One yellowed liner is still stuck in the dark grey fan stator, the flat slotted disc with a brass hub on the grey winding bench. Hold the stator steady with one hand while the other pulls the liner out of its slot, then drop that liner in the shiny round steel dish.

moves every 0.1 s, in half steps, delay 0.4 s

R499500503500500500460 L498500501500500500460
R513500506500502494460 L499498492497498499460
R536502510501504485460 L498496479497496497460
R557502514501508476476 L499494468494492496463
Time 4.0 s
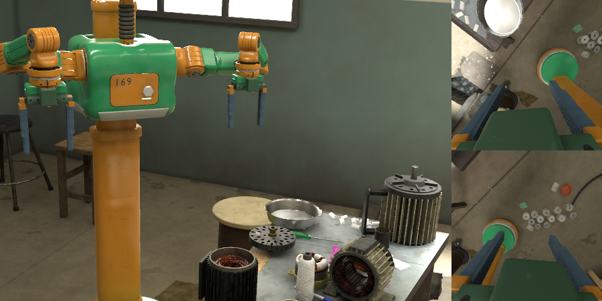C518 R412607584500600501408500460080e383563623 L522618691501600500408500461080e528581737

R572502520503510469500 L499492460492490495500
R579502521503510464500 L499490453492490495500
R581502520503510464500 L499488447491490493500
R581500520503510464500 L500488444489488494500
R581498522503510463500 L501486442489488494500
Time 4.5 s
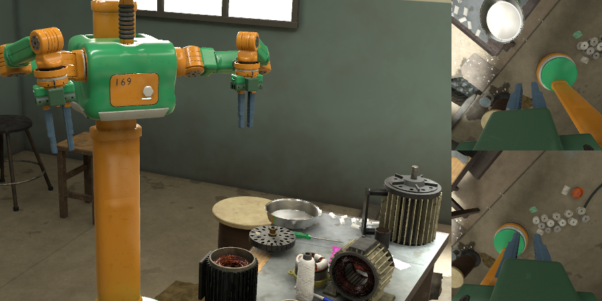C518 R421607586512599501407512465024e383564623 L522617686503600497410501457016e530579734

R581498522503510463500 L500486444488486492500e505464462
R581498520503512463500 L500488444488486492500
R581498520503512463500 L500486444489488494500
R581498520503510463500 L499488442489488494500
R580498518503510463500 L499488442488488492500e494462462
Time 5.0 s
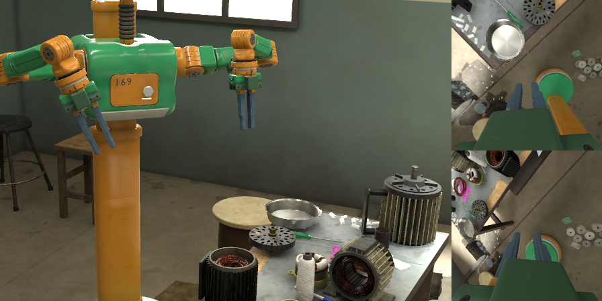C518 R443607592543590501413542474024e380569622 L522614671510599490415504448016e534571723

R580496518503510463500 L502486444488488492500
R578494519501510463500e509520496 L502486444488488492500
R578496519501510463500 L500488444489488494500
R578496519503510463500 L500486444489488494500
R576494520503510464500 L502486444488488492500
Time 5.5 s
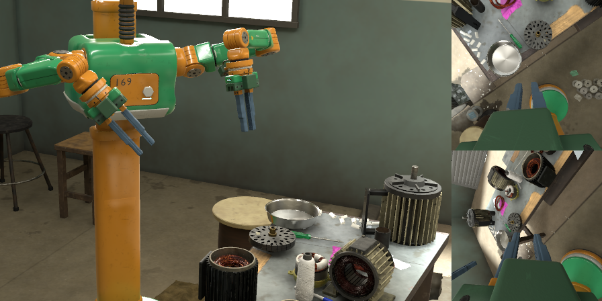C518 R466607597570572498429569484024e380576622 L523610655520597483422505437016e533561712

R576494520502512465500 L502488444488488492500
R577494522501512463500 L500486444489488494500
R575494523503510463500 L501486446489488494500
R575494523503508463500 L501488446488488492500
R575494523501510463500 L502488450488488492500
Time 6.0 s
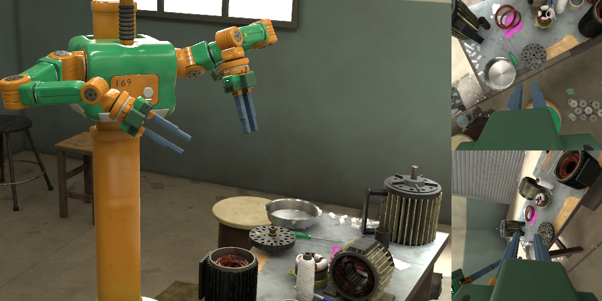C518 R487606602588546491453588493024e384582621 L524607639529593478431504428016e529554700

R570494520502510465500 L500488455490490495500
R560496517501510470500 L501490463492492495500e488504468
R548498514501508476500 L501492470493494494500e491510471
R530500510502506484500e542538542 L499494481495496498500e495510481
R510500505
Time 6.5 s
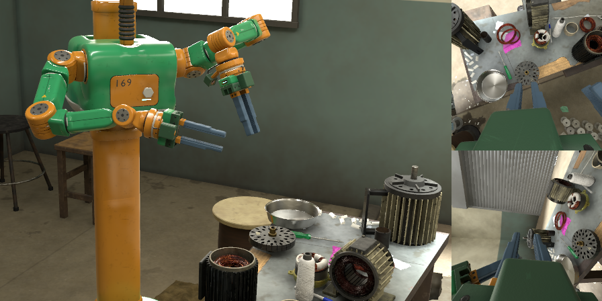C518 R506605607597518484481598498024e398599624 L524604626537589474439502421016e523550688

R499500503499502498500
hold
hold
R498500501
hold
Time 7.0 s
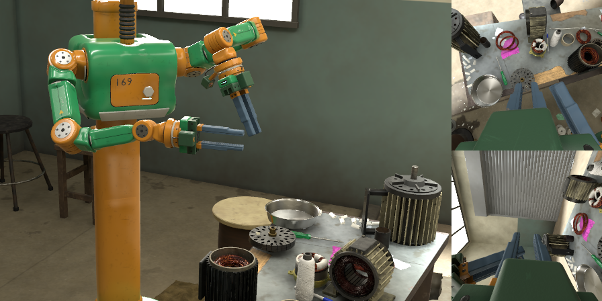C518 R518604609598500478500600501024e410612635 L525602619541587472443500418016e521551683

L495500504
hold
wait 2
L498500501
R498506501e501504497 L498506501e499508496
R496516501e501514497 L496516501e497518497
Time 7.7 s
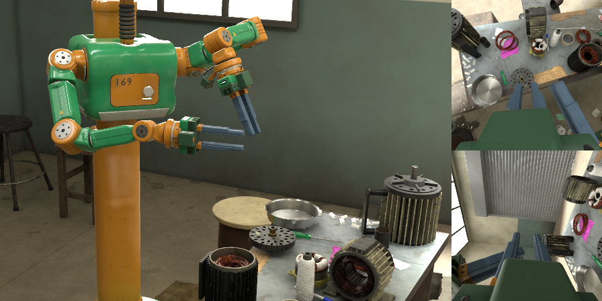C518 R518604609597500478500600500024e410613635 L524602619541587472443500418016e521551683

R496526501e501526497 L496526501e497528497
R498534501e501534497 L498536501e499538496
R499544503e502540499 L498544501e499544496
R499552503e501544502 L498552501e500548496
R496548501e500542500 L497548503e501546497
R496540501e499538498 L497540503e499542498
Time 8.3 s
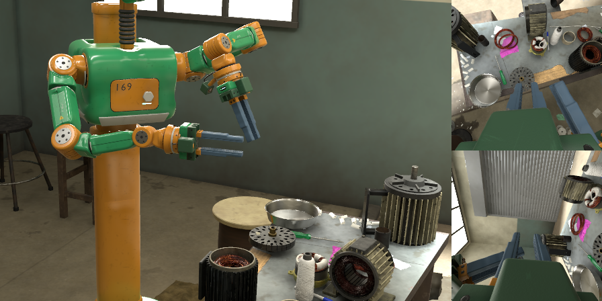C518 R517608609597500478500600500024e410616635 L524606619541587472443500418016e521554683

R496538501e501538497 L498538501e499540496
R498540501e501538497 L498540501e499542496
R498540501e501540497 L498542501e499542496
R499540503e502540499 L498542501e499544496
R497538503e502540499 L496538501e499542496
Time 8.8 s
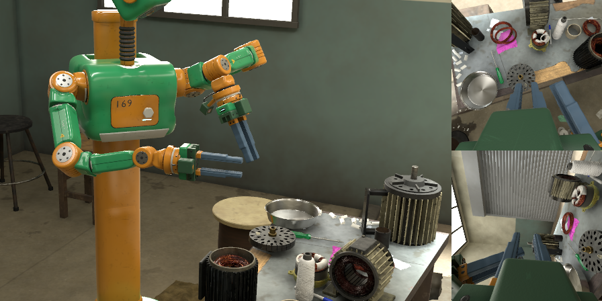C518 R517621609597500478500600500024e410628635 L524619619541587472443500418016e521566683

R496538501e499538498 L496538501e499542498
R498540501e501538497 L498538501e499542498
R498540501e501540497 L499540503e499542498
R499542503e500540500 L499542503e499542498
R496540501e500538500 L498538501e499540496
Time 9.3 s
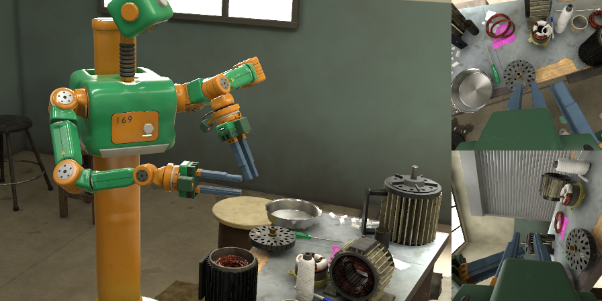C518 R517633609597500478500600500024e410639635 L524631619541587472443500418016e521578683

R496534501e499536498 L498534501e499538496
R498534501e501536497 L496536501e499540496
R499538503e501538497 L496538501e499540496
R499536503e501538497 L498536501e497540499
R498528501e500538496 L499530503e497538499
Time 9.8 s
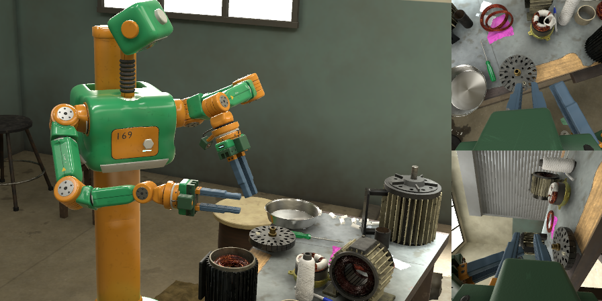C518 R517645609597500478500600500024e410650635 L524642619541587472443500418016e521589683

R498518501e501526497 L499520503e497528499
R496508501 Le499514496
hold
hold
hold
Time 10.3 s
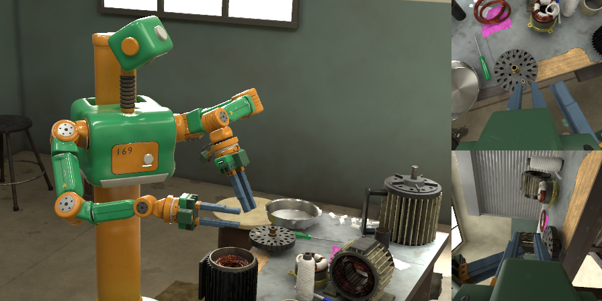C518 R518654609597500478500600500024e410661635 L524652619541587472443500418016e521599683

hold
R505526507 L501506502
R511552513 L503510501
R515568518 L506514500
R519568516 L506516500
R523546508 L507516502499500498500
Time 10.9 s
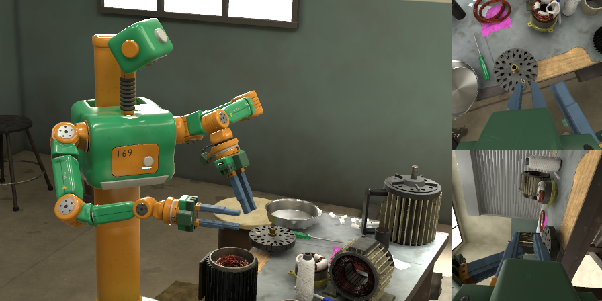C518 R518655609597500478500600500024e410663635 L524652619541587472443500418016e521601683

R526520501500498500500 L509516501
R526506496 L509516501
R526500494500500500500e531472492 L506514500
R524500495e532472494 L504510500
R521498494e531474497 L503508501
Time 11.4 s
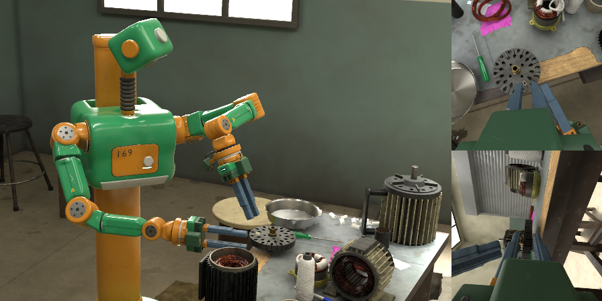C518 R523670613597500478500600500024e415666640 L527656619541586471443500418016e522602683

Re518484497
hold
hold
R498500501
hold
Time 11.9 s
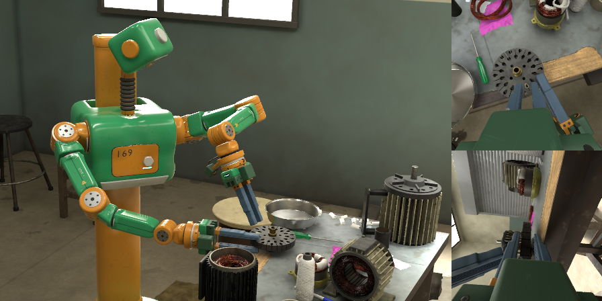C518 R531670611598499478501600500024e424659639 L529659619542586472443500418016e523604683

hold
hold
hold
R495496504
hold
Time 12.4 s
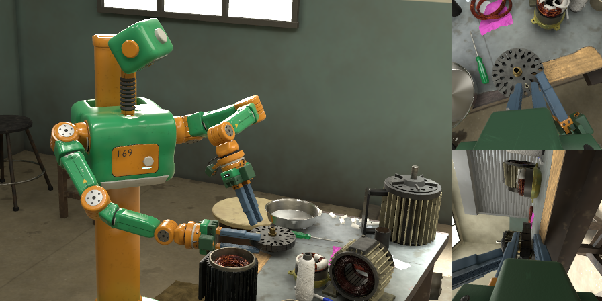C518 R531670611598500478500600500024e425658639 L529659619541586472443500418016e523604683

R495498504
hold
hold
hold
R496498501500500500476
hold
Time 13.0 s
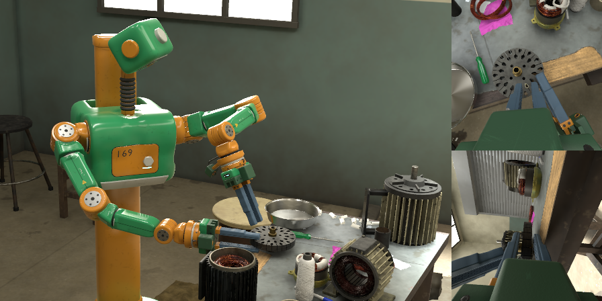C518 R530670611598500478500600500024e424659639 L529659619541586472443500418016e523604683

hold
hold
L502508499
L510526494
L512532491
L503522497
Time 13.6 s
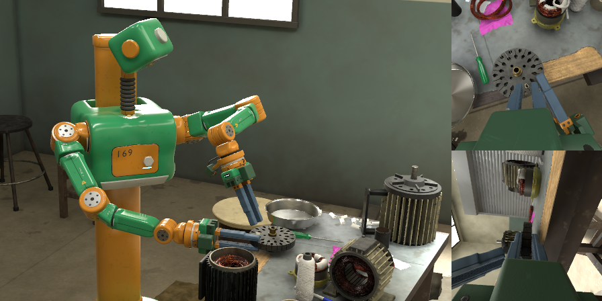C518 R530670611598500478500600500016e424659639 L529659619541586472443500418016e523604683

L498512501500500500500
hold
hold
L498500501500500500485
hold
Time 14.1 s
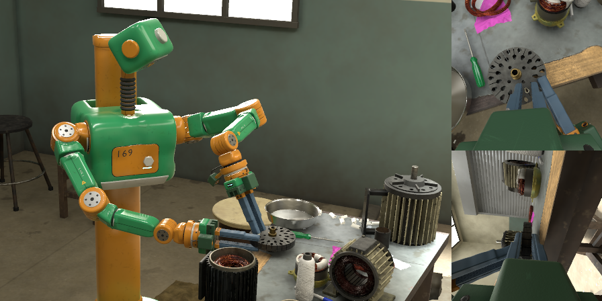C518 R530670611598500478500600501016e424659639 L531665617541586472443500418016e524607682

hold
hold
hold
hold
L498494501
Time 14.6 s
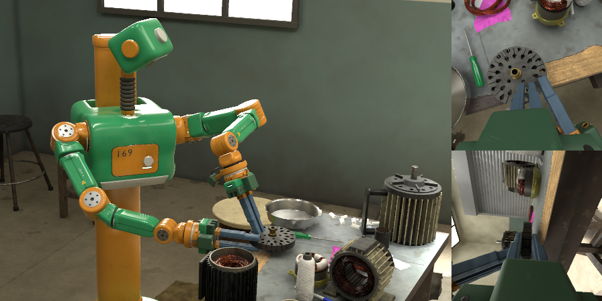C518 R530670611597500478500600501016e424659639 L531666617541587472443500418006e524607682

L498488501
L498482501
L498480501
L498480501
L498480501
L498470501
L498462501
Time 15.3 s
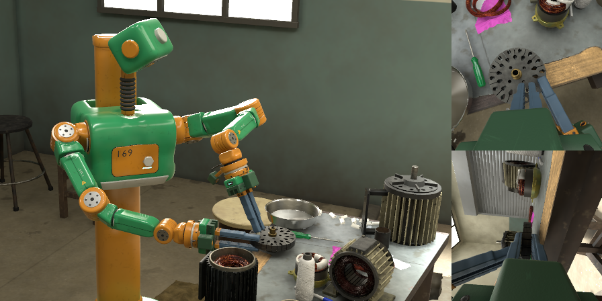C518 R530670611598500478500600501016e424659639 L531663617541587472444500417006e524606682

L499474503
hold
hold
hold
R497498503497500499510 L511494524
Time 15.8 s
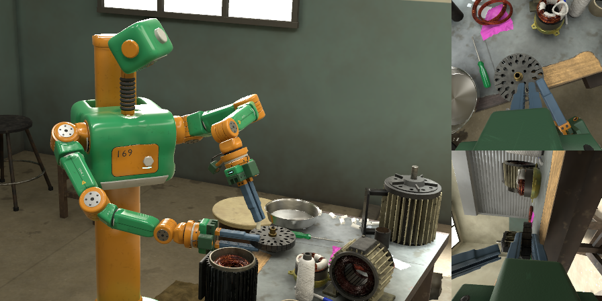C518 R530670611598500478500600501016e424659639 L531656617541587472443500418006e523603683

R497498503497500499508 L529490547
L540486566
R494498502500500500500 L547488576
R477500507 L551492581
R456498513 L553496582
R436492516 L551500583
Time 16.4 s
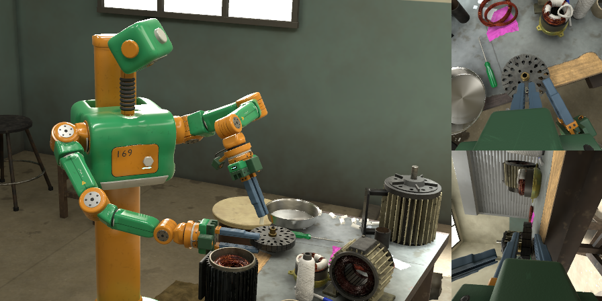C518 R530670611598500478500600500024e424659639 L534655622541586471443500418006e525603688

R425482518 L551508581501500497500
R432464518 L543526571
R446448515 L534544555
R461448511 L522548534
R474458506 L509540518502498499500
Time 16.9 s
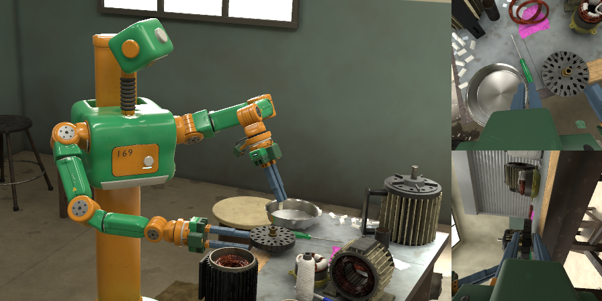C518 R522670613598500478500600500024e414667641 L548653644541587471443499418006e533609711

R486476503 L501524508
hold
hold
hold
hold
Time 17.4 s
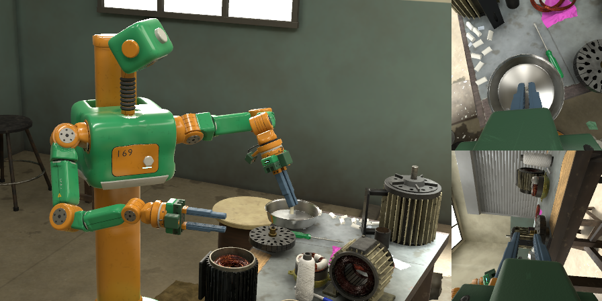C518 R509658616598500478500600500024e404672645 L556663656541586472443500418006e534622723

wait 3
R500500500500500500540 L498498501500500500540
R500500500500500500540 L498498501500500500540
R499498503500500500540 L498498501500500500540
R496498501500500500524 L498500501500500500526
hold
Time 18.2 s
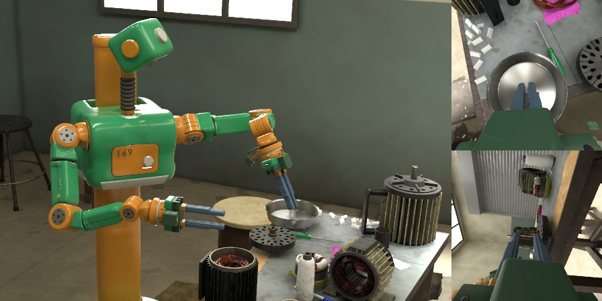C518 R508658616598500478500600500025e403672645 L556664656541587472443500418006e534622724

R498500501
hold
L499498503
L499486503
L498466501
L493450505
L483438511499500498500
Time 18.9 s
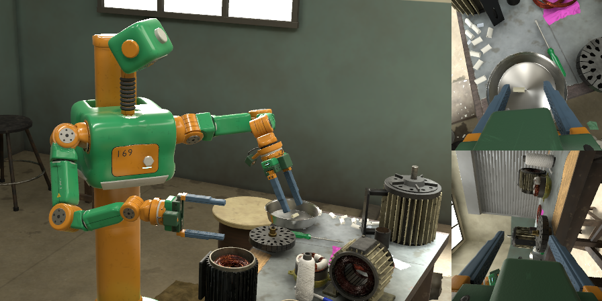C518 R508657616598500478500600500080e404672645 L556664656541587472443500418060e534622724

L471434520
L463438527
L463450527
L468462523
L478476515
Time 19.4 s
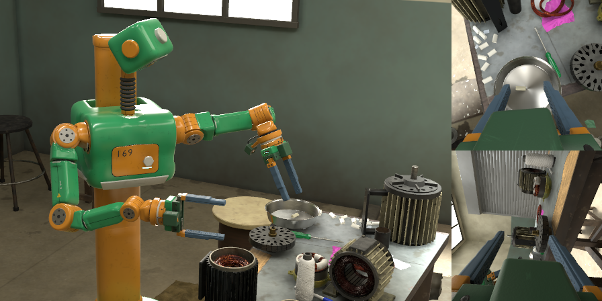C518 R508658616598500478500600500080e403672645 L555654658541587472443500418060e533619723

L488490507
hold
hold
hold
hold
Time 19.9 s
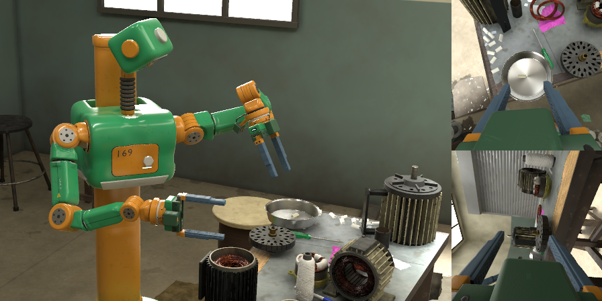C518 R508657616598500478500600500080e404672645 L547642663542586471443500418060e533616724

hold
hold
hold
hold
hold
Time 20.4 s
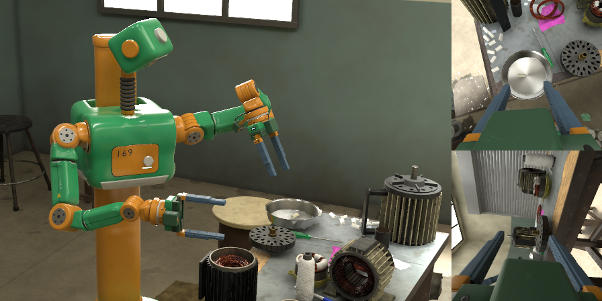C518 R508657616598500478500600500080e404672645 L546642664541586472443500418060e533615724

hold
hold
hold
hold
hold
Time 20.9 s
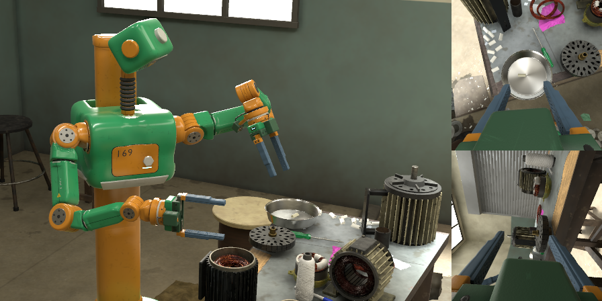C518 R508658616598500478500600500080e404672645 L546642664541586472443500418060e533615724

done
